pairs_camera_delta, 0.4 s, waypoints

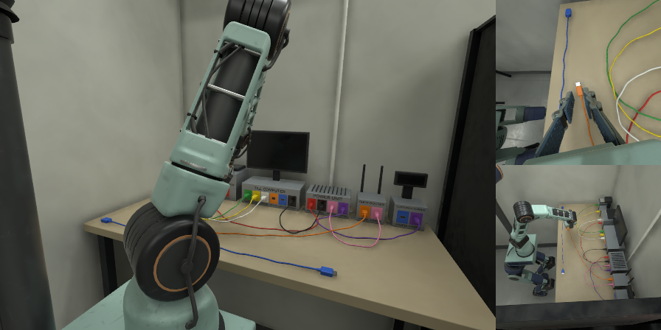R -171 146 769, -50 84 21, 12 -18 98, 23. Base. Camera 363, 2 -98 -19

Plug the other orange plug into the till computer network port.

position x=-4 y=+5 z=+1 rotation rx=+0.2 ry=-0.3 rz=+0.4 | base forward=+0 left=+0 turn_left=+0.0
